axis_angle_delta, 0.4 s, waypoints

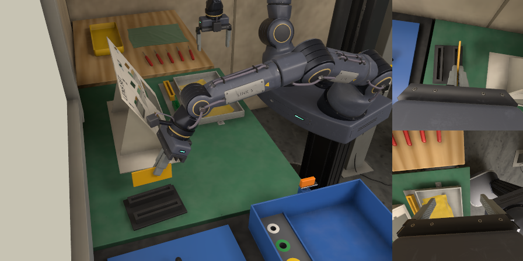R 226 -381 142, 0 0 -100, -94 34 0, 110. L 774 73 104, 49 -14 -86, -27 -96 0, 3. Base. Camera 1109 719 783, -46 -65 -61, -81 59 -1

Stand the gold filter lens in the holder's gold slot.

right position: 0.0 0.0 0.0
left position: -11.6 0.0 0.8; rotation: -0.02 -0.03 -1.00 25.5; gripper: 0.0
